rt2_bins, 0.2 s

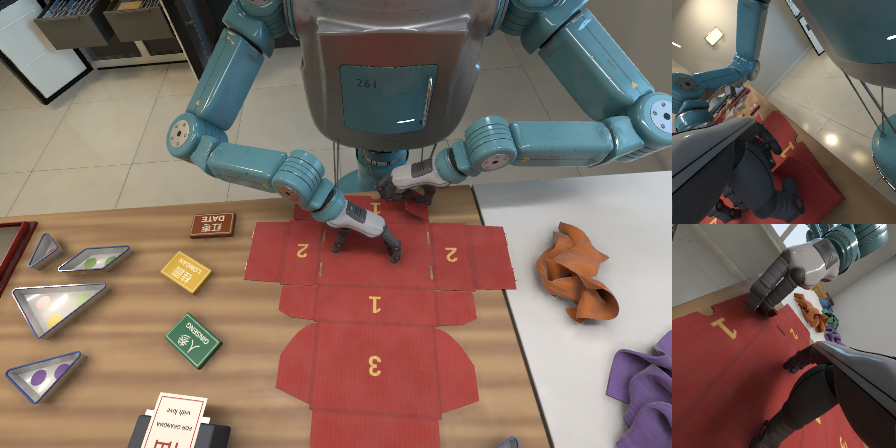R 483 -29 14, 18 2 -98, 6 100 3, 96, tips 14 -12 123, 20 102 125, 5 107 126. L 369 46 31, 0 -8 -100, 0 100 -8, 23, tips 15 -21 105, 16 -75 107, 6 -43 74. Base. Camera 808 -10 633, -52 -11 -84, -10 99 -7

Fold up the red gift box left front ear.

0 128 128 128 128 128 128 26 128 128 128 128 128 128 128 128 128 128 122 115 128 128 128 184 127 129 128 128 128 128 128 128 128 128 128 128
